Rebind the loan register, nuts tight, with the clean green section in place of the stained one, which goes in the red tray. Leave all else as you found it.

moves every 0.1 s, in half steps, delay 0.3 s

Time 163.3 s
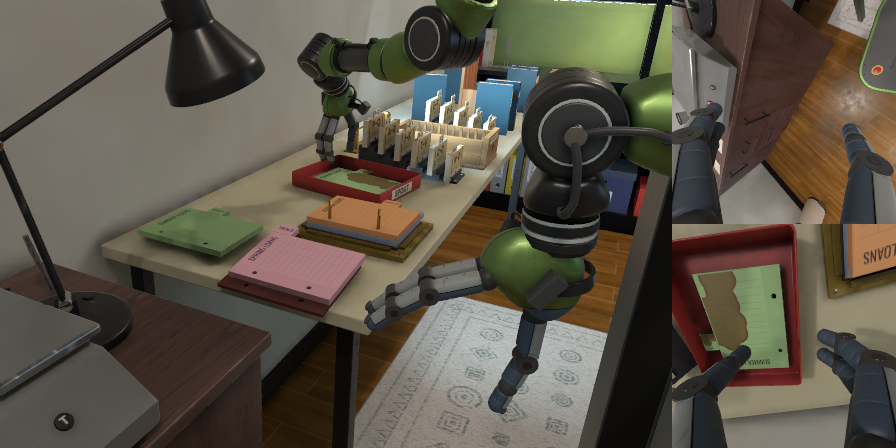C523 R501595583503600504442505419074t500454646i512545647m488545647e544526506 L526582364441581505581559494126t500575645i512426647m488426647e626512341

R415480418
R415480418496500502500
R418480417492498505500
R418480420482494510500
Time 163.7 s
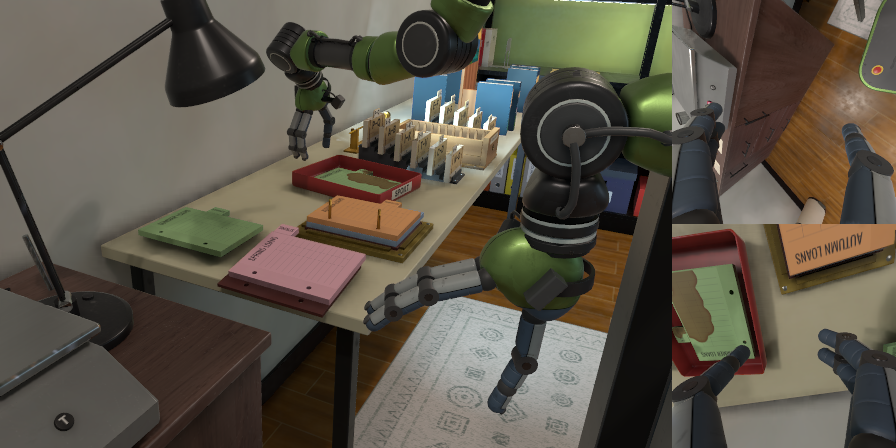C523 R487590568503600505442505419075t500453645i512545647m488545647e540527500 L526582364441581505581559494126t500575645i512426647m488426647e626512341

R420480421473490516500
R419480422467488519500
R418480420464486520500
R417480421464486520500
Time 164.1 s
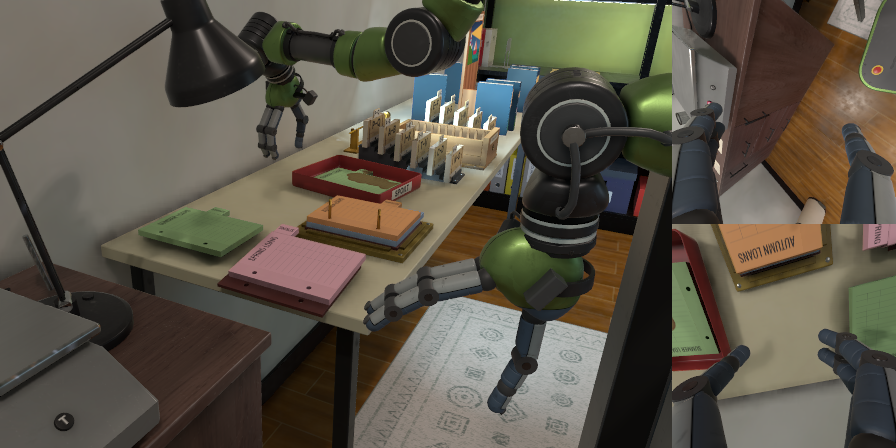C523 R472586553499600499444499417076t500453645i512545647m488545647e535527496 L526582364441581505581559494126t500575645i512426647m488426647e626512341

R418480420466486521500
R427482428469488518500
R437484439473490516500
R454490457481494512500
